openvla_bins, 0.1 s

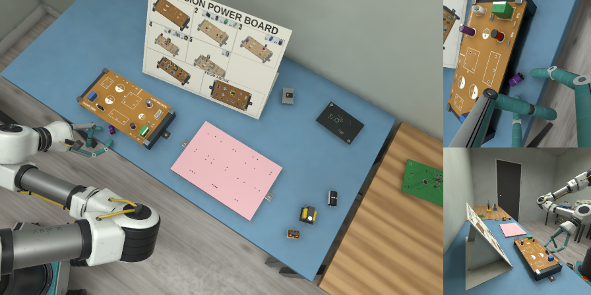R -351 -49 1023, 46 -13 88, -59 70 41, 64, tips 0 54 154, 27 16 200, -27 15 200. Base. Camera 983, 3 -34 -94

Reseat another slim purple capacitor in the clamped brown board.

132 125 132 128 128 130 94 128 128 128 128 128 128 128 128 128 128 128 128
